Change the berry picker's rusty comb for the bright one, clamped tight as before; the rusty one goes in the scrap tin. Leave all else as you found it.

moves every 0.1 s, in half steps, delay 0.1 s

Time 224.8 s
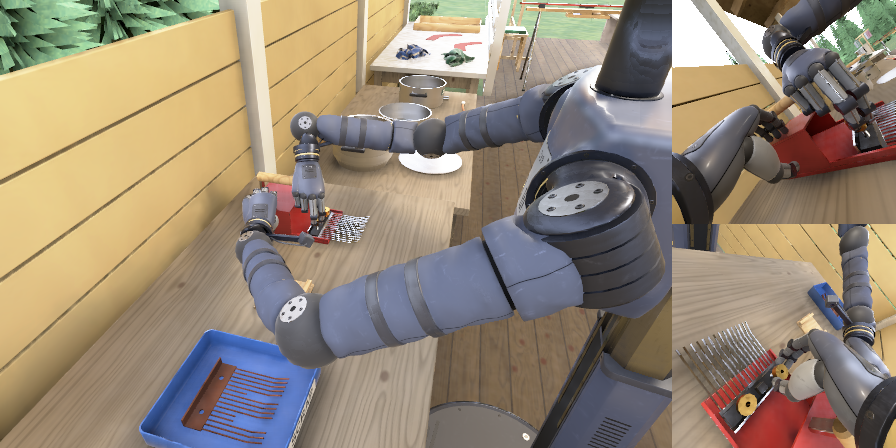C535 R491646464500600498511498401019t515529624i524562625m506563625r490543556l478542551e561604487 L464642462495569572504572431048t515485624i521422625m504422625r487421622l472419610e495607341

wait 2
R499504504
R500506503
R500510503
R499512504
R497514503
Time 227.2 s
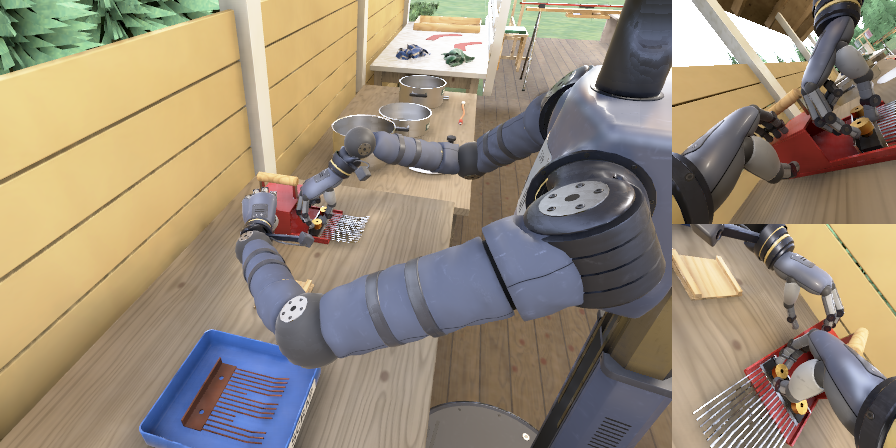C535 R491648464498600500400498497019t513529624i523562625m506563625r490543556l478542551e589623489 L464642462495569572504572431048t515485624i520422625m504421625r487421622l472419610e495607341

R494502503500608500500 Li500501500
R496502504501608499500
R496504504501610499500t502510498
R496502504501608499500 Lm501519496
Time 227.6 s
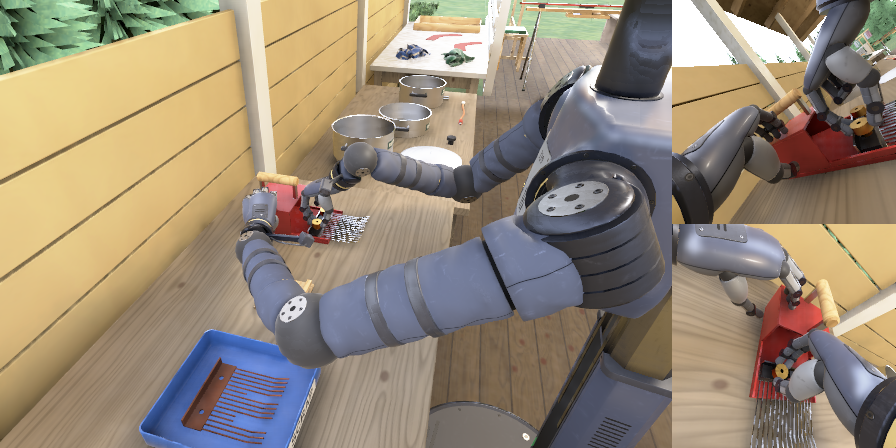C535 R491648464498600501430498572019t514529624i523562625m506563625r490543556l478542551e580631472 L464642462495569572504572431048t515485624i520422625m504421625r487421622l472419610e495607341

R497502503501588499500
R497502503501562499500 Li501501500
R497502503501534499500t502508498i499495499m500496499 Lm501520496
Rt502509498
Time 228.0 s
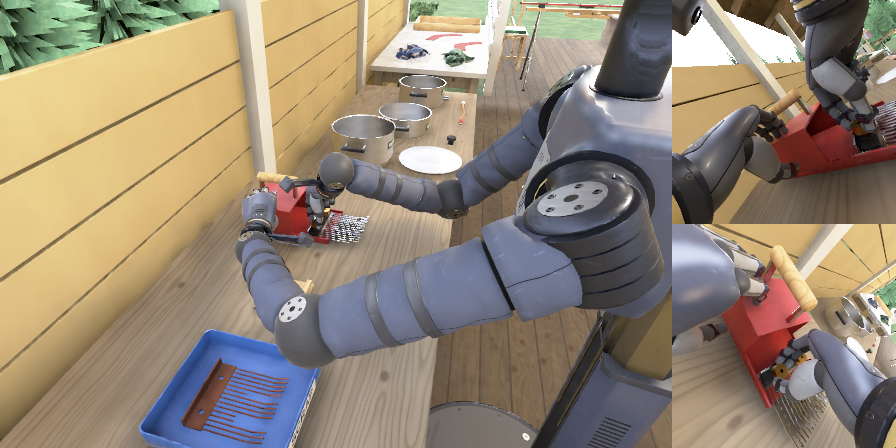C535 R491648464499600503473497596019t514529624i523563625m506563625r490543556l478542551e570631461 L464642462495569572504572431048t515485624i521422625m504421625r487421622l472419610e495607341

Rt502508498
Rt501506499i499496499 Lm500520496
Rt501505499m500497499
R497502503t500502500i500498500m500499500
R497500503499494499500t500500499i500501500m500501500
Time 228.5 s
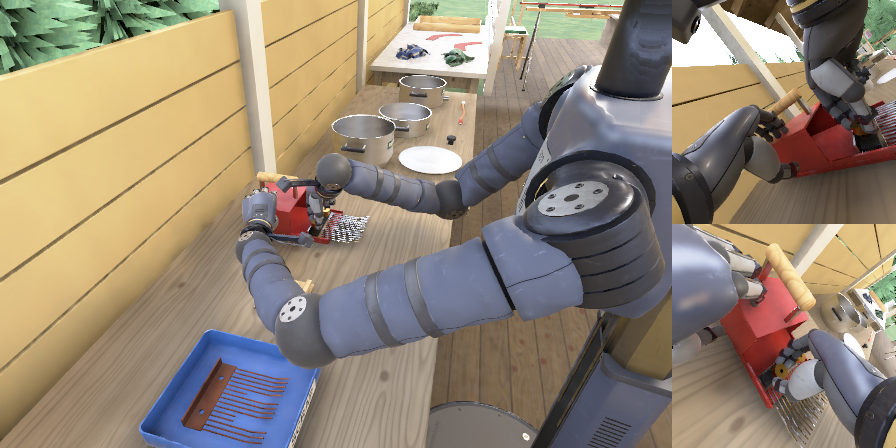C535 R491648464499600503473497596019t515529624i523563625m506563625r490543556l478542551e570631461 L464642462495569572504572431048t515485624i521422625m504421625r487421622l472419610e495607341

R497496503499468499500t500499500i500502500m500502500e520498532 Li499502500
R497496503500434500500t500497500i500503500m500503500
R499498504500410500500t500496500i500504500m500504500
R497500503499398499500t500496500i500506500m500506500r500499502l500499503
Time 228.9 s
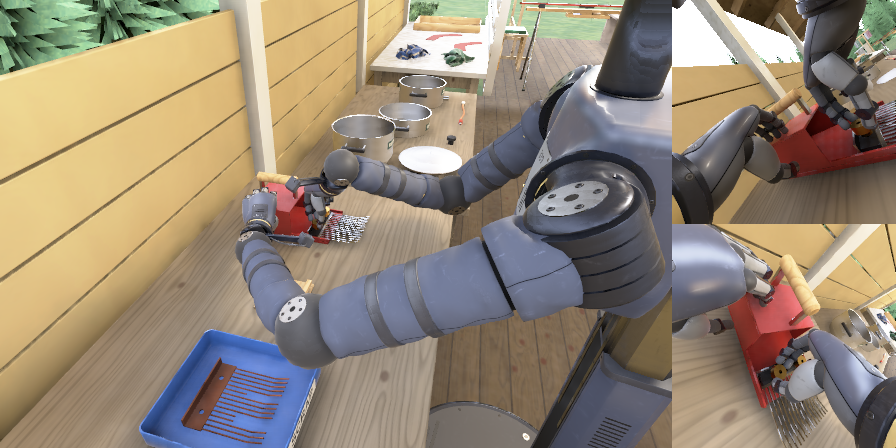C535 R491647464499600503442497582024t514526624i524566626m506566626r490543556l478542551e578631471 L464642462495569572504572431048t515485624i521422625m504421625r487421622l472419610e495607341

R497500503497394500500r500498506e560476583
R497502503497392500500r500499505l501498506 Lm501520496
R496502504497392500500
R496502504497392500500r500500502l500500503 Li501502500
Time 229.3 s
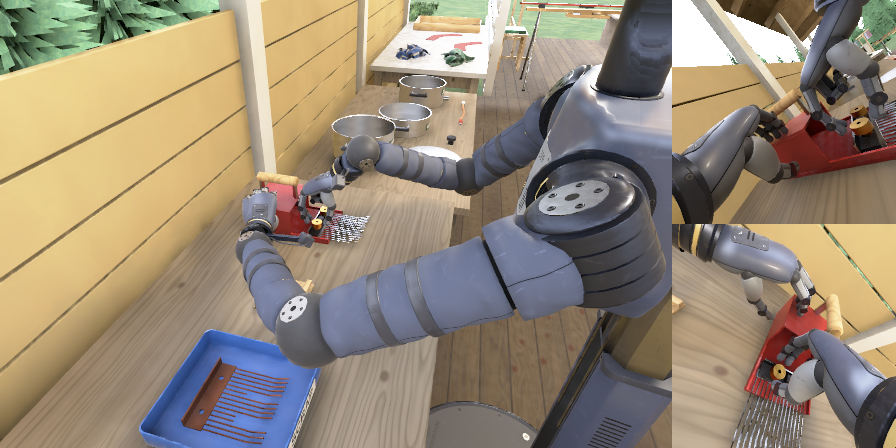C535 R491647464498600501401498515033t514523624i524571626m506571626r490541561l478540556e588624488 L464642462495569572504572431048t515485624i521422625m504421625r487421622l472419610e495607341

R496500504499394501500r500500502l500500502
R495502506497398500500r500500502
R493502505497396500500r500500502
R493502505497394500500r500500502l501500501
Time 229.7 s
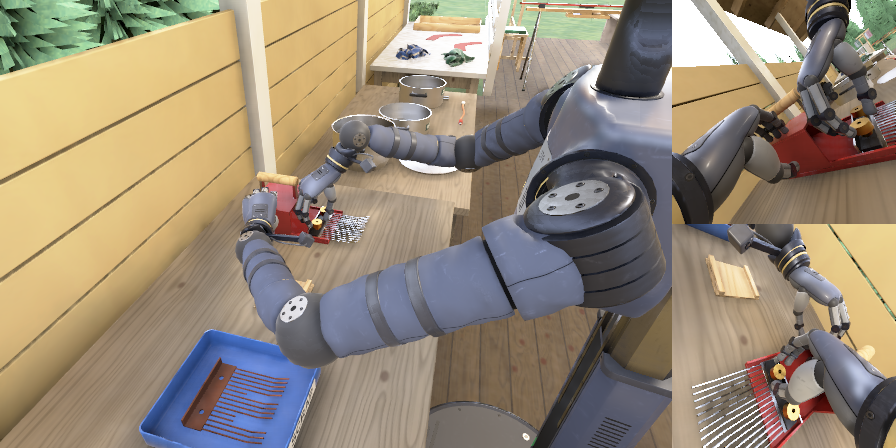C535 R492647464499600500420499440033t514523624i524571626m506571626r490541564l478539558e584614495 L464642462495569572504572431048t515485624i521422626m504421625r487421622l472419610e495607341

R494502503497392500500
R494502503497392500500r500499501
R496500502499410499500r500499501
R496500502500436500500 Li499501499
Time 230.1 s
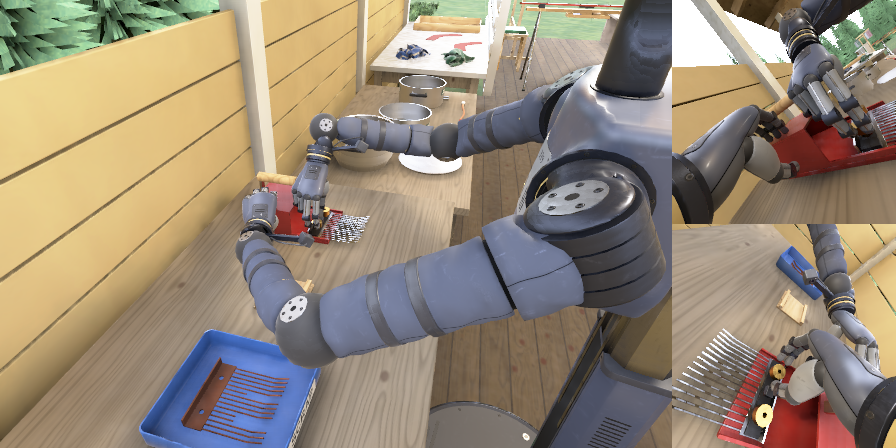C535 R491647464500600497488497401033t514523624i524571626m506571626r490541565l479539559e566605490 L464642462495569572504572431048t515485624i521422626m504421625r487421622l472419610e495607341

R497502503500464500500
R496504504500486500500
hold
Li500501500
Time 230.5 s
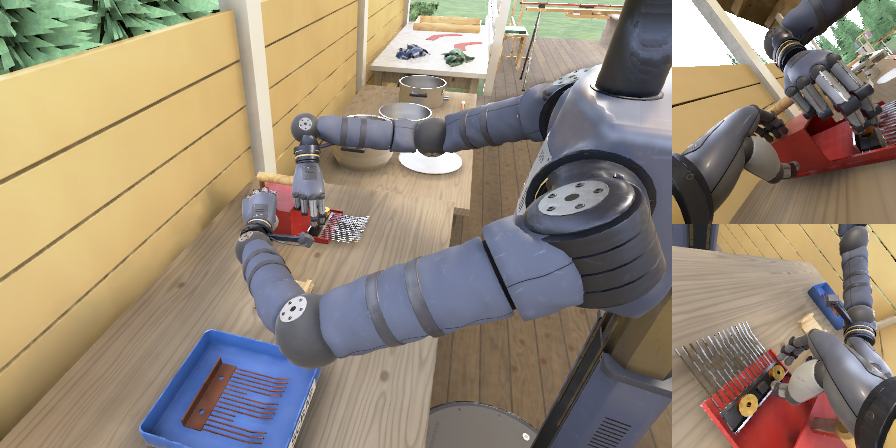C535 R491646464500600497511497401033t514523624i524571626m506571626r490540566l479539559e561603488 L464642462495569572504572431048t515485624i521422625m504421625r487421622l472419610e495607341

Ri500497500m500498500
R497508503500502500500t501504501i500494500m500495500 Li500501501
R497514503500504500500i500494500m500495500
R496512504499504499500t501504500i500494500m500495500 Lm500521495
R496508504499504499500t500503500i500498500m500498500 Li501501500
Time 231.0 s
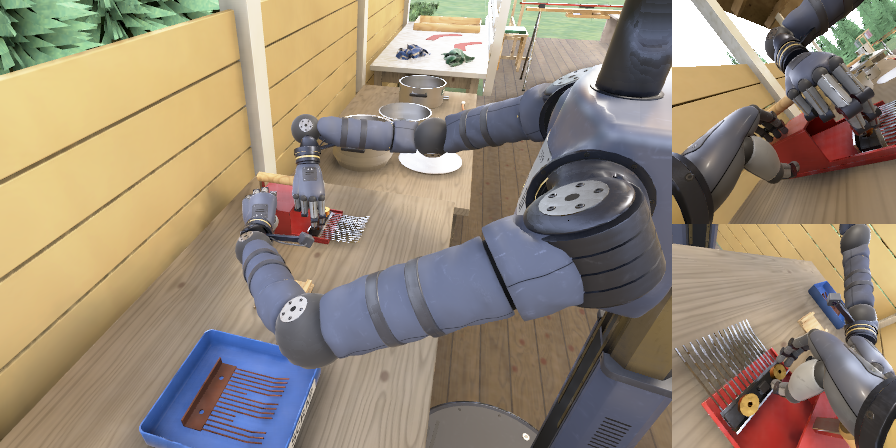C535 R491648464500600498509498400024t515526625i524565626m506567626r490540566l479539559e562604488 L464642462495569572504572431048t515485624i521422626m504421625r487421622l472419610e495607341

R496504502500506500500t500506499i500497499m500497499
R497504503t500509498i499495499m500496499r500500497l500500498
R497504503500504500500t500505498i500497499m500498499
R496504502499506499500t501505498r500500497l500500497
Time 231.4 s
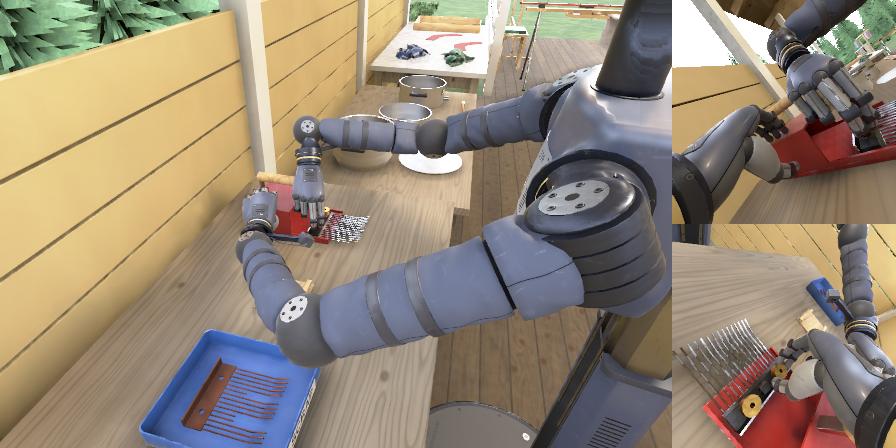C535 R491648465500600498506498400019t515529624i523563626m506564625r490540564l479539558e563604488 L464642462495569572504572431048t515485624i521422626m503422625r487421622l472419610e495607341

R496504502499530499500t501506499i500497499m500498499r500500497 Lm501520495
R497504503500562500500t501507499i499497499m500497499l501501498 Li500501500
R497502503500586500500r500500497l501501498
R497504503500598500500t502509498i499496499m500496499r500500497l501501498
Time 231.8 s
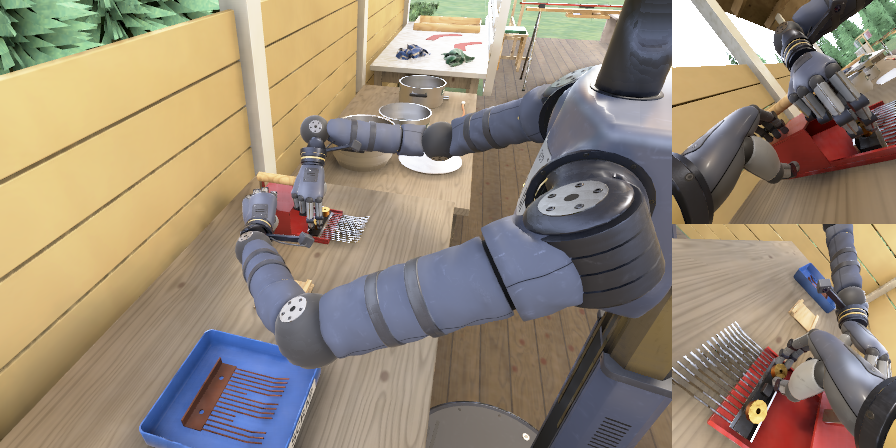C535 R491648464499600498473498404019t514529624i524563625m506564625r490540561l479540555e574610492 L464642462495569572504572431048t515485624i521422626m504422625r487421622l472419610e495607341

R497504503500602500500t502509498i499495499l500500498 Lm501520495
R496504502499602499500t502510497i499494498m500495498r500501497l500500498
R496504502499600499500t502510497l500500498
R496504502500600500500l500501498e530538479
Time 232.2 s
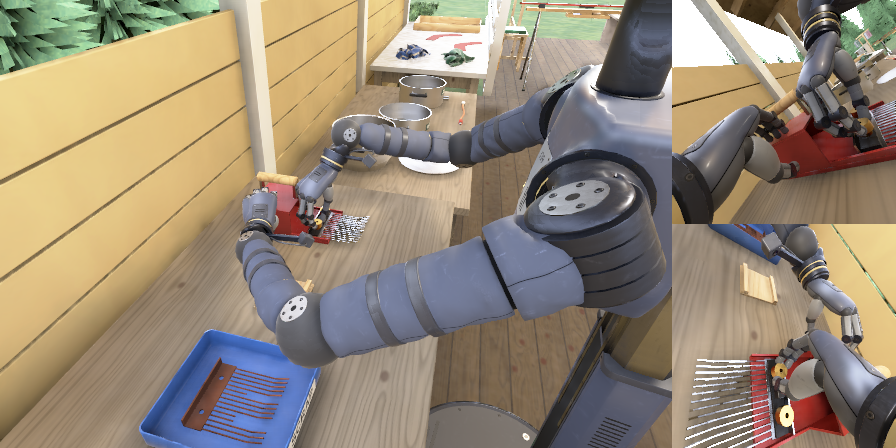C535 R491648464498600499414498449018t515530624i524562625m506564625r490541558l479540553e588617495 L464642462495569572504572431048t515485624i521422626m504422625r487421622l472419610e495607341

R496504502500602500500r500501499 Li499501500
R496504502500606500500t502511497
R494504503500606500500
R494504503500606500500r499501499
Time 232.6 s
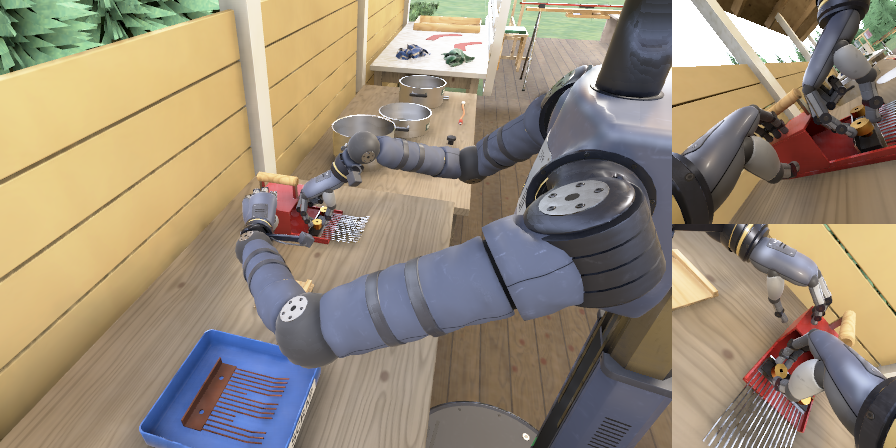C535 R491648464497600500403497524018t515530624i524562625m506564625r490542557l478541551e587626484 L464642462495569572504572431048t515485624i521422626m504422625r487421622l472419610e495607341

R494504503500608497500
R494504503500608497500 Lm501520496
R494502503501594499500
R496502502503570497500 Li500501499
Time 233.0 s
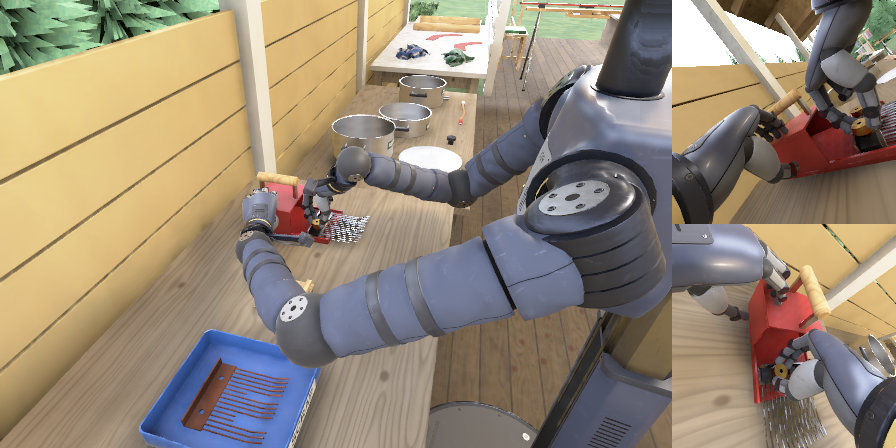C535 R491648464497600501449497586018t515530624i524562625m506563625r490542556l478541551e574631466 L464642462495569572504572431048t515485624i521422626m504422625r487421622l472419610e495607341

R496502502501542496500
R496502504500518497500t503509498i499496499m500496499r500501500
Rt503507498m500497499 Li501501500
hold
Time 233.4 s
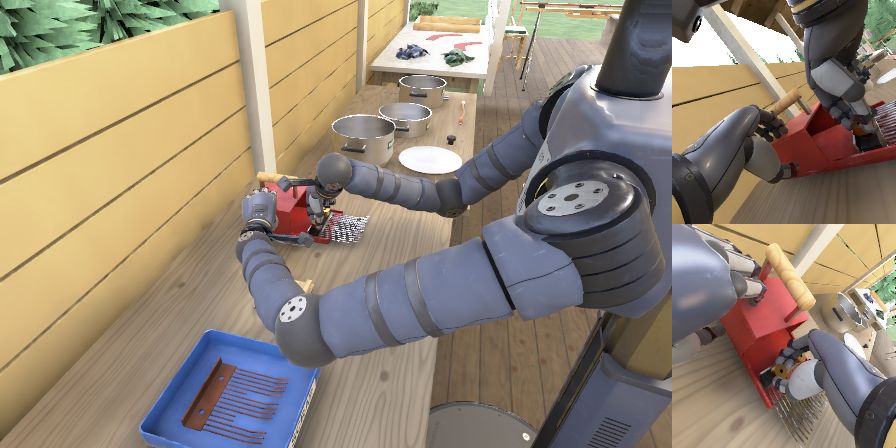C535 R491648464499600503474497596018t515529624i524562625m506563625r490543556l478541551e570630462 L464642462495569572504572431048t515485624i521422625m504421625r487421622l472419610e495607341

Rt502509498 Lm501521495
R496502502t501505499i500498499m500498499
R496500502499498499500t500501500i500501500m500500501
R497498503499476499500t500499500i500502500m500502500e512498525 Li500501501
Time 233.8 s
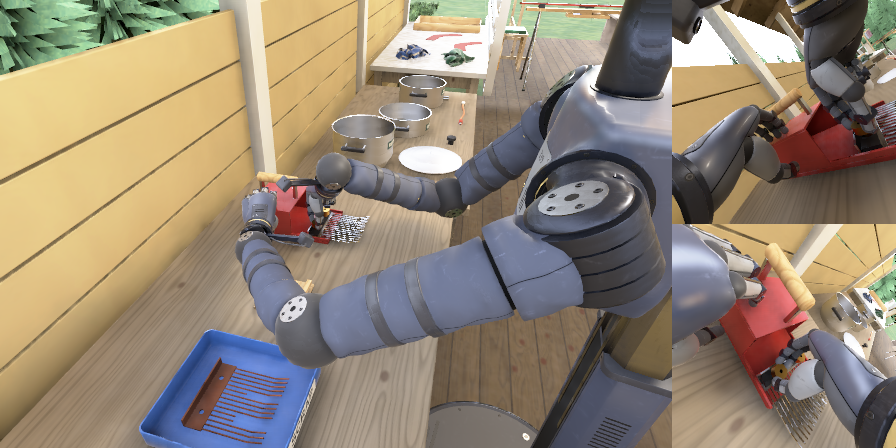C535 R491648464499600502473497596020t515529624i524563625m506564625r490543556l478541551e570630462 L464642462495569572504572431048t515485624i522422625m505421625r487421622l472419610e495607341

R496496504500444500500t500497500i500503500m500503500 Lm500521495
R497496503500416500500t500496500i500504500m500504499 Li499501501
R499498504499400499500t500495500i500506500m500505500r500499502l500499501 Li499501500
R499502504499394499500m500504500r500500504l501497503e566478585
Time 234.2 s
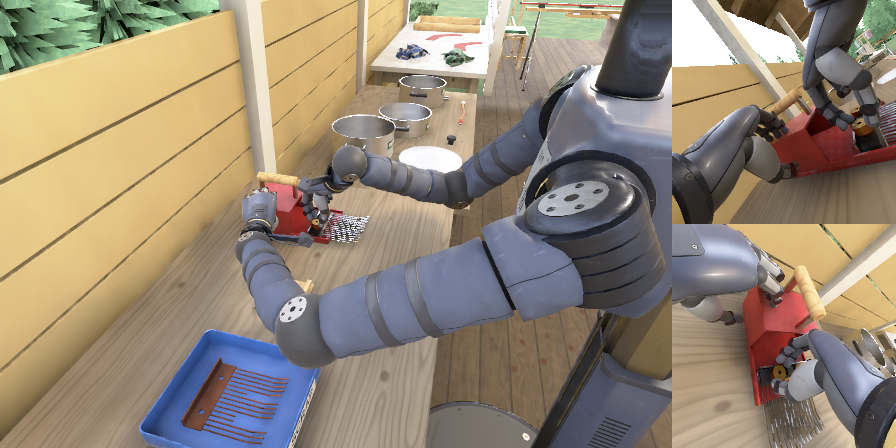C535 R491647464498600502425498566028t515524624i524567625m506568625r490543556l478541551e580629475 L464642462495569572504572431048t515485624i521422626m504421625r487421622l472419610e495607341

R499504501499392501500t500498500i500503500r500499504l500498505
R499504501497392500500r500497504l500499503
R497502503497392500500i500501500r500498504l500500502
R496502504497392500500r500498504l501500502
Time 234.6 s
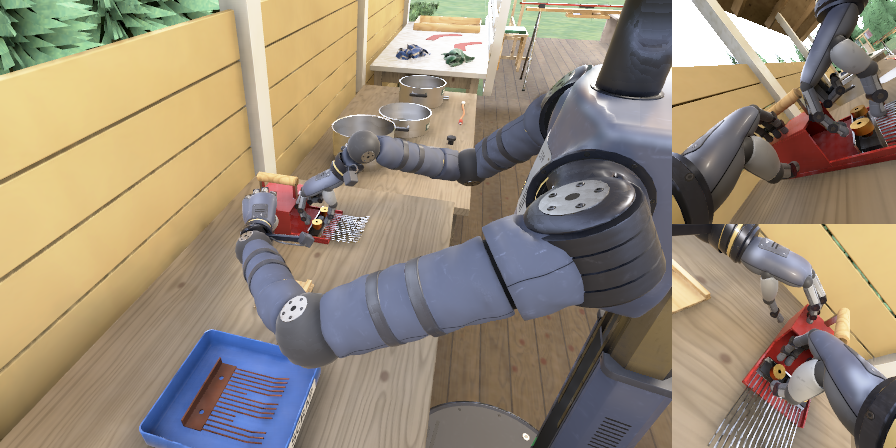C535 R491647464498600501400498491033t515522624i524570625m506570625r490540562l478539556e589621491 L464642462495569572504572431048t515485624i521422626m504421625r487421622l472419610e495607341

R496502504497396500500r500500502
R495502506497396500500r500500502l501500502
R494502503497394500500r500500502l500500502 Li500501499
R494502503497392500500r500500502
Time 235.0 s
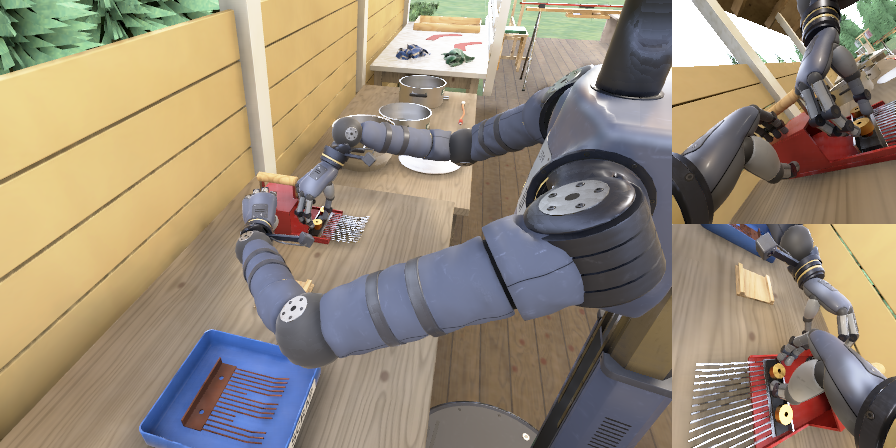C535 R491647465499600499437498422033t515522624i524571625m506571625r490540565l479539558e581612496 L464642462495569572504572431048t515485624i521422625m504422625r487421622l472419610e495607341

R494502503497392500500
R496502502499404501500l500500501
R496502502500428500500 Li501501500
R496502502501454499500
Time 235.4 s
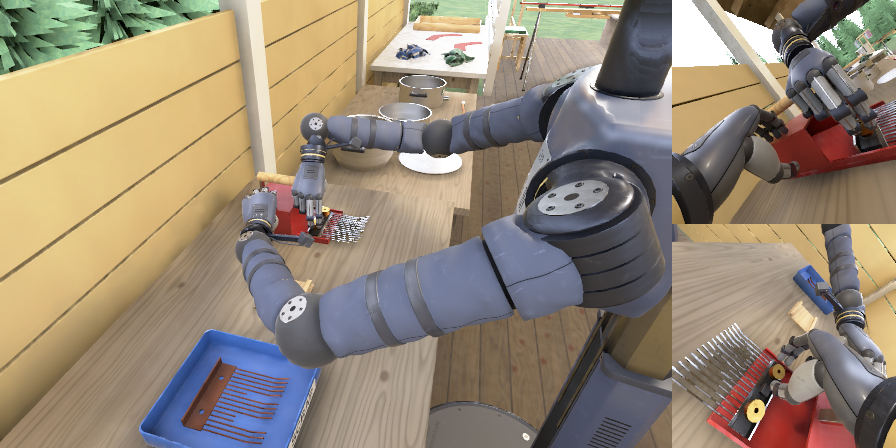C535 R491647465500600497502497400033t515522624i524571625m506571625r490540566l478539559e564604489 L464642462495569572504572431048t515485624i521422625m504421625r487421622l472419610e495607341

R496502502500480500500 Lm500521495
R497504503 Li500501501
hold
hold
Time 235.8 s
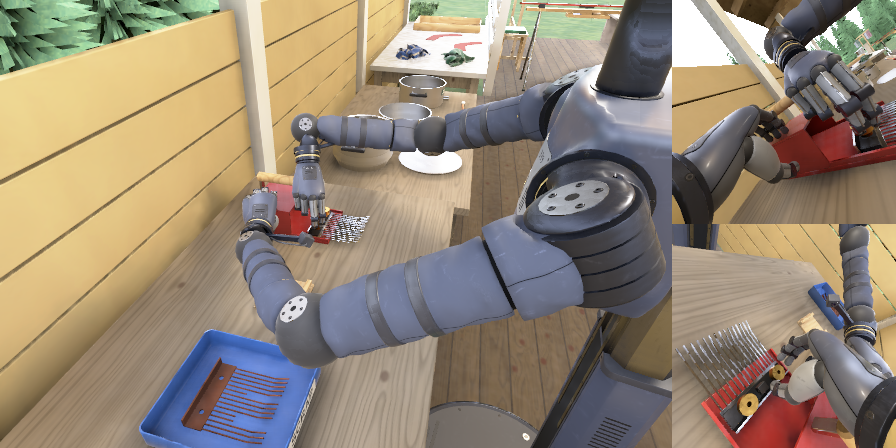C535 R491646464500600497511497401033t515522624i524571625m506571625r490540566l478539560e562603488 L464642462495569572504572431048t515485624i521422626m504422625r487421622l472419610e495607341

R494510503t500505500i500496500m500496500
R494514503501504499500
R497512503t500505500i500496500m500496500 Li499501500
R497506503500504500500t500504500i500496500m500496500
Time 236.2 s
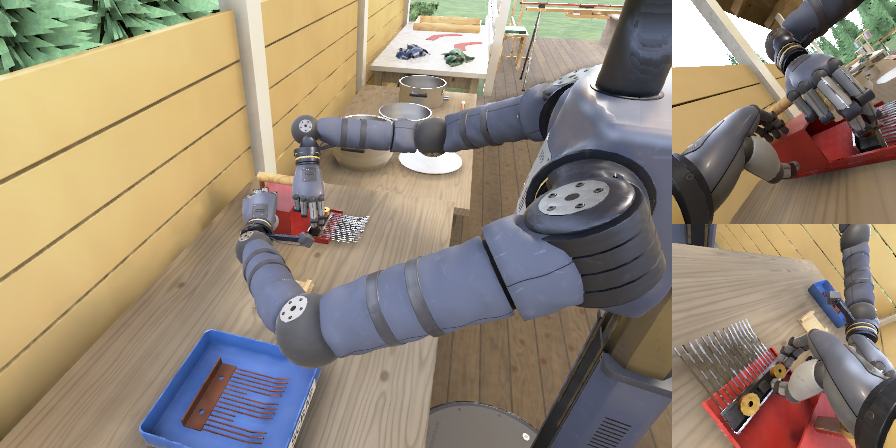C535 R491648465500600498509498400025t515527624i524567625m506567625r490540566l478539560e562603488 L464642462495569572504572431048t515485624i521422626m504422625r487421622l472419610e495607341

R497504503499506499500t500504500i500496500m500496500
R497504503499506499500t500501500i500501500m500499500
R496504502500504500500t500505498i500499499m500498499r500501499l501500499 Li500501499
R496504502500510500500t501509497i499497499m500497498r500500497l501501497
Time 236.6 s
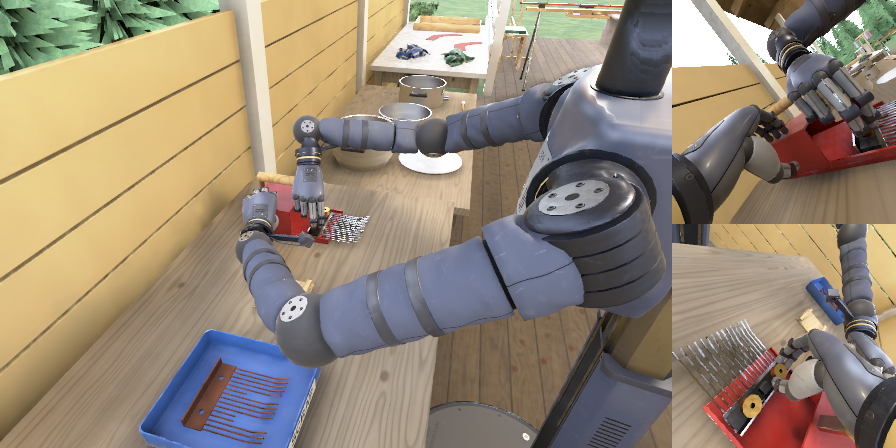C535 R491648464500600498505498400021t515529624i524565625m506565625r490540566l478539559e563604488 L464642462495569572504572431048t515485624i521422626m503422625r487421622l472419610e495607341

R497504503500538500500t501511497i499495499m500496498
R497502503500570500500t501510498r500500497l501500497
R499502501499590499500r500500497l501500498
R499504501500600500500m500496499r500500497l500500498 Lm501520495
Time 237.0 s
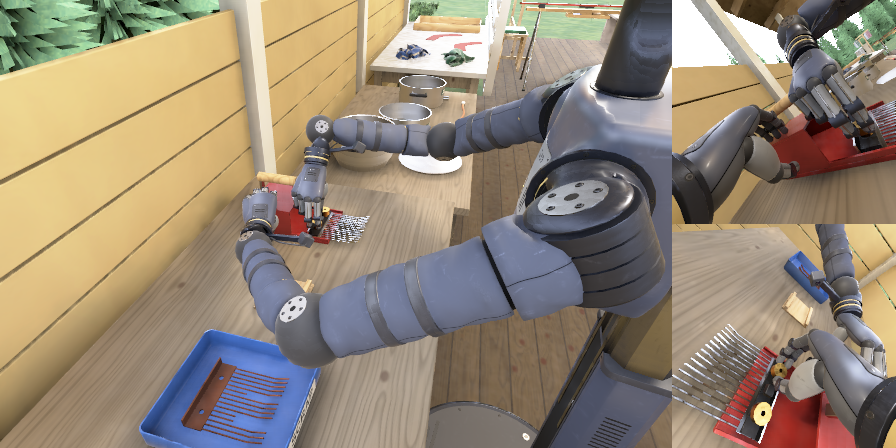C535 R491648465499600498460498408018t514531624i523565625m506564624r490540562l479539556e575610493 L464642462495569572504572431048t515485624i521422625m504422625r487421622l472419610e495607341

R496504502500604500500t503510498i499495499r500500497l500500498
R496504502499602501500r500500497l500500498
R497504500499600501500
R496504499499600499500r500501498l500501498e523538475 Li501501501
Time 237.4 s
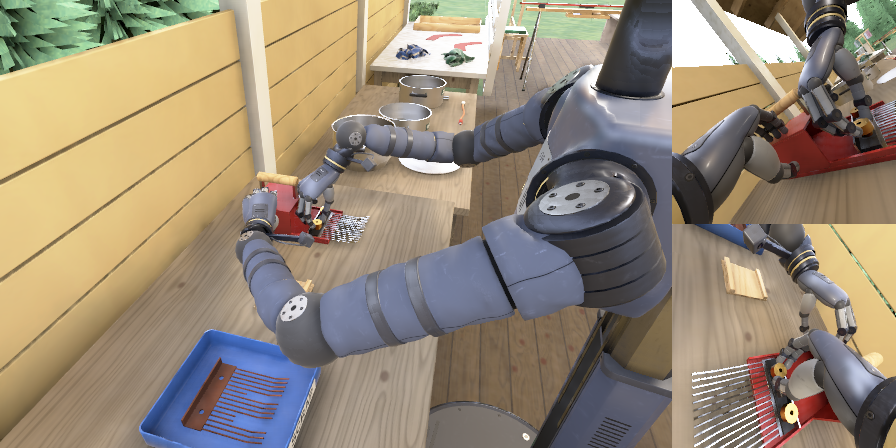C535 R492648465498600500407498463018t515531624i523565625m506563624r490540559l479540553e589616496 L464642462495569572504572431048t515485624i521422625m504422625r487421622l472419610e495607341

R494504500499602499500
R494504500500606500500
R494504500500606500500t503510497r500501498l500501499
R493504502501606499500 Li500501500m501520496
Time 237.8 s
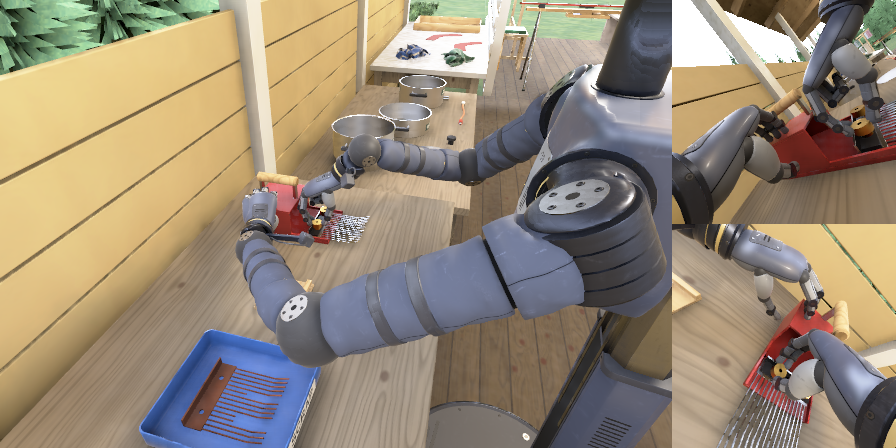C535 R492648464497600500408497539018t514531624i523564625m506563624r490541557l478541552e586626484 L464642462495569572504572431048t515485624i522422626m504422625r487421622l472419610e495606341

R493504502500608497500
R493504502500606497500r499502499
R493504502501586499500 Li499501500
R494504500503562497500
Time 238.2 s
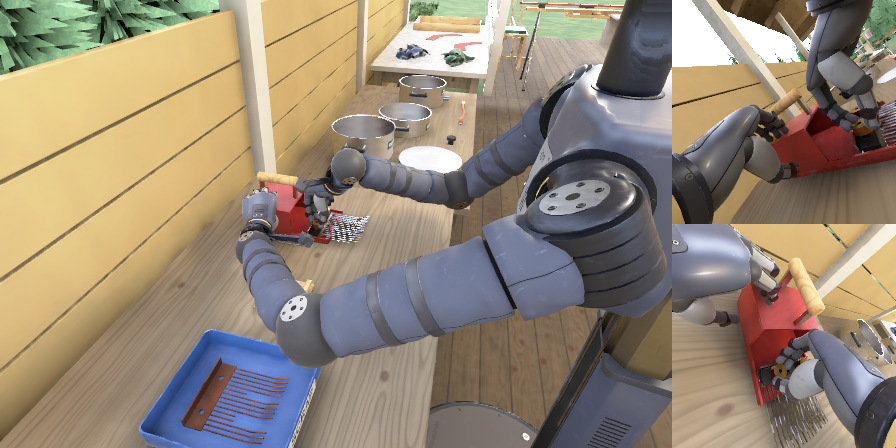C535 R491648464497600502459497591018t514530624i523564625m506562624r490543556l478541551e574630467 L464642462495569572504572431048t515485624i521421626m504421625r487421622l472419610e495606341

R496504502501536496500e469492477 Li499501499
hold
Lm501521495
hold
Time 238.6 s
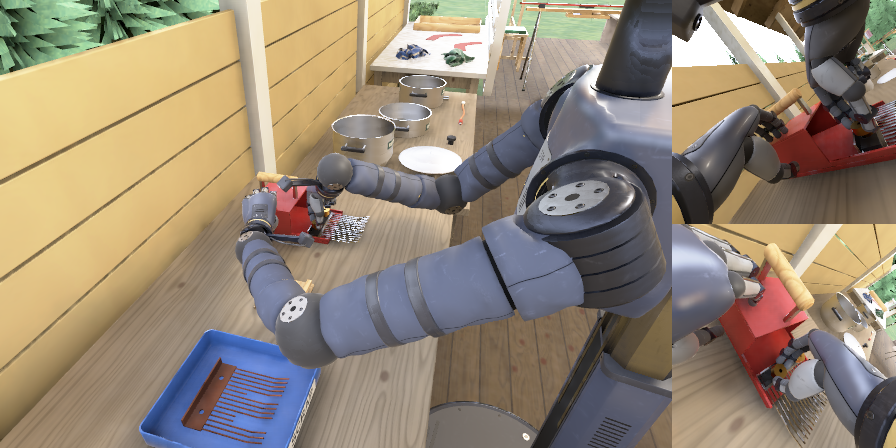C535 R491648464498600503474497596018t514530624i523564625m506563624r490543556l478541551e570629464 L464642462494569572504572431048t515485624i521422625m505421625r487421622l472419610e495607341

R494504503t503509498i500496499m500498500 Li500502500
R494502503t501504499i500498500m500499500
R494500503499494499500t500499500i500501500m500501500 Lm500521495
R494498503499466499500t500498500i500502500m500502500
R494496503500434497500t500497500i500503500m500503500 Li501501500
R497498503500410497500t500497500i500505500m500504500
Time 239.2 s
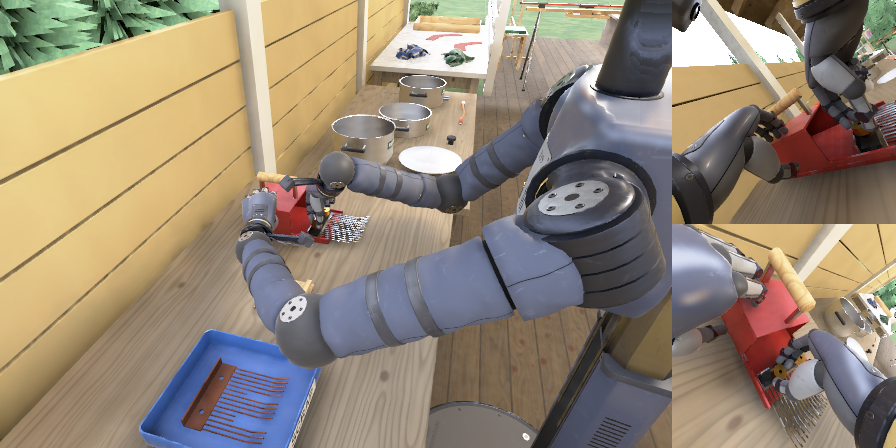C535 R491647464498600502457497590022t514528624i523565625m506565625r490543556l478541551e574629469 L464642462495569572504572431048t515485624i521422625m504421625r487421622l472419610e495607341

R500502503499398499500t501496500m500505500r500499504l500500502e566486582
R500504503499394499500i500503500m500504500l500499503
R497504503499392499500t501497500i500502500m500503500r500498507l501498506 Li500501501
R497502503499392499500
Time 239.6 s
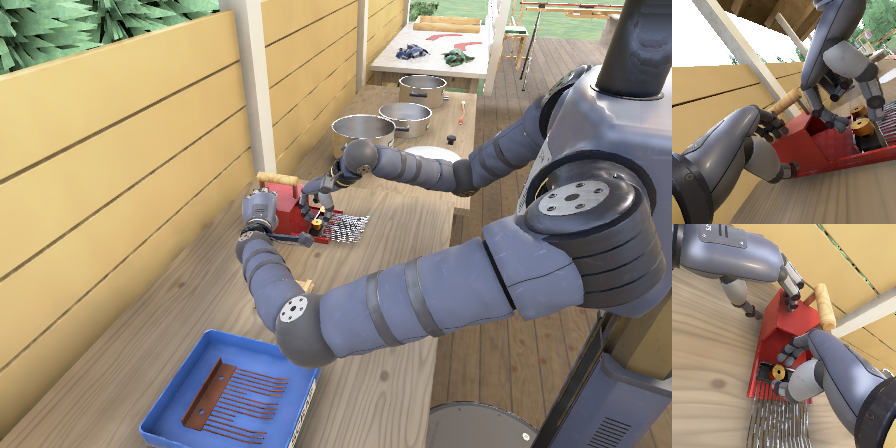C535 R491647464498600501406497535031t515524624i523570625m506570625r490542559l478541554e587624487 L464642462495569572504572431048t515485624i521422625m504421625r487421622l472419610e495607341

R497502506499392499500t500499500r500501503l500500503
R496504504499394499500r500500502l500500502
R496504504497396500500r500500502
R495502506496396499500
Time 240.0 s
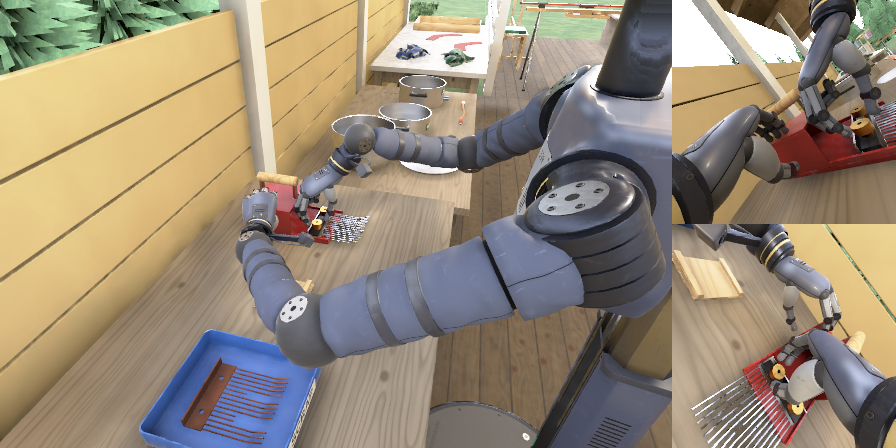C535 R492647464498600500410498457033t515523624i523571625m506571625r490541564l478540558e587614496 L464642462495569572504572431048t515485624i521422626m504422625r487421622l472419610e495607341

R495502506497396497500l501500501 Li499501499m500521495
R494502503499396499500r500499501
R494502500497394500500
R493502502497408500500
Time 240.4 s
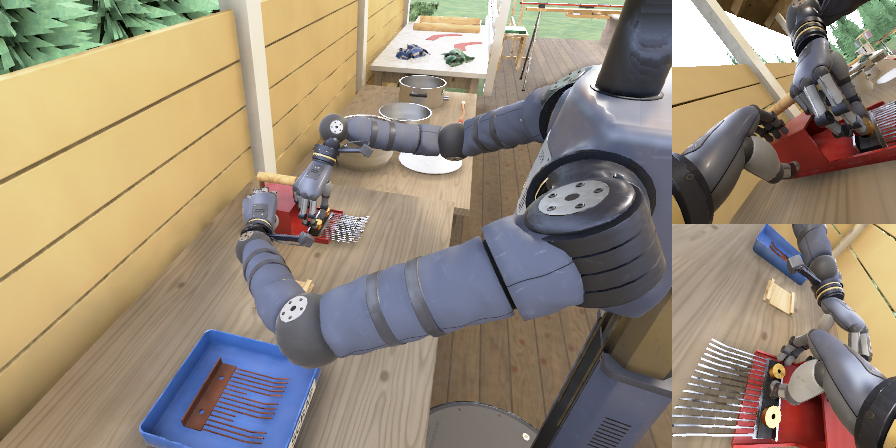C535 R491647465499600498467498406033t515523624i523571625m506571625r490541566l479539559e571607493 L464642462495569572504572431048t515485624i521422625m503422625r487421622l472419610e495607341

R494502503500432500500
R497502503500460500500
Lm501521495
Li501501500
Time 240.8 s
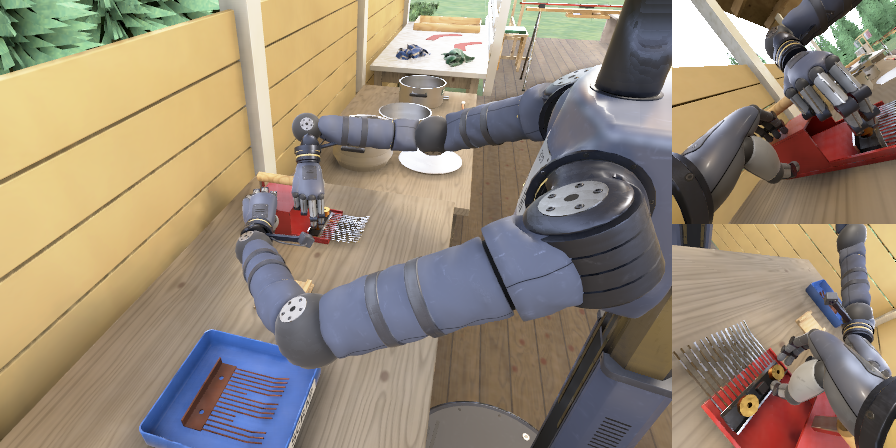C535 R491646464500600497511497401033t515523624i523571625m506571625r490540566l479539559e562602488 L464642462495569572504572431048t515485624i520422625m503422625r487421622l472419610e495607341

R496504504501500499500
hold
R496504502t500501500 Lm501520495
R496508502t500505500i500496500m500496500
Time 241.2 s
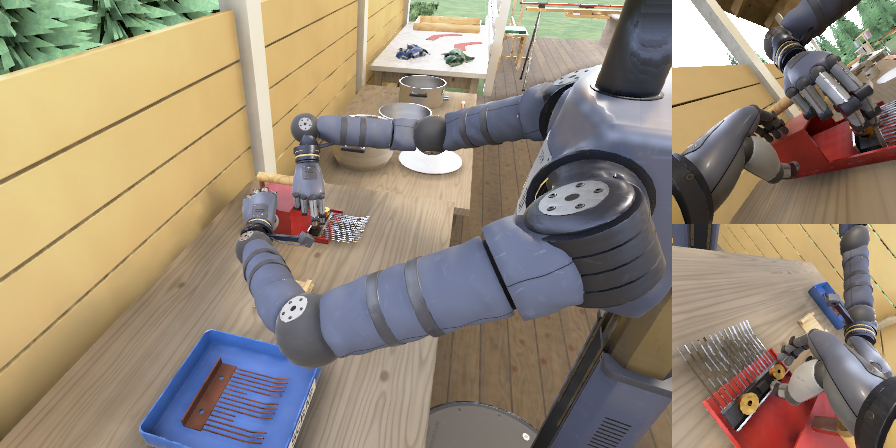C535 R491646465500600498511498401033t515523624i523571625m506571625r490540566l479539559e562602488 L464642462495569572504572431048t515485624i521422625m504422625r487421622l472419610e495607341

R496512502500502500500
R497512503500504500500t500504500i500496500m500496500
R497508503499506499500t500504500i500496500m500496500
R497504503499506499500t500504500i500496500m500496500
